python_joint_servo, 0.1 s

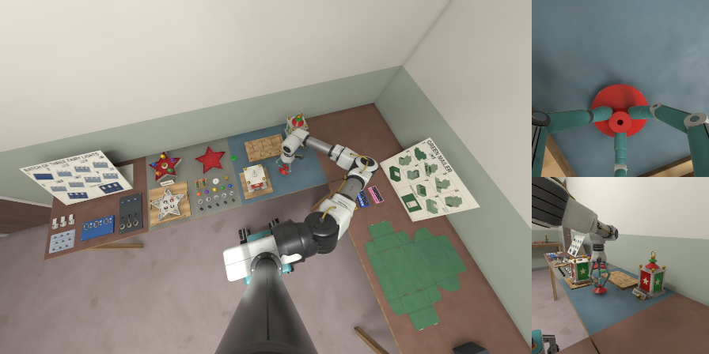R joints 59 59 -76 97 -108 79 93, 473 -282 46, 0 0 -100, -56 83 0, 22, tips 0 -17 198, 14 8 199, -16 9 199. Torso joints 422. Base. Camera 38 -26 1141, 35 -10 -93, -28 -96 0
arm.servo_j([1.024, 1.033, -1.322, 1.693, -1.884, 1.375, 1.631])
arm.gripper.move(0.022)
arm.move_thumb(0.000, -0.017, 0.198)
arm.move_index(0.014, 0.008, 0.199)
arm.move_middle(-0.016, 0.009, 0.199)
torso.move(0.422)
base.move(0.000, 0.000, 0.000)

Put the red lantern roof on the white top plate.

arm.servo_j([1.096, 1.064, -1.279, 1.761, -1.827, 1.484, 1.650])
arm.gripper.move(0.007)
arm.move_thumb(0.000, -0.009, 0.196)
arm.move_index(0.004, 0.003, 0.195)
arm.move_middle(-0.004, 0.002, 0.196)
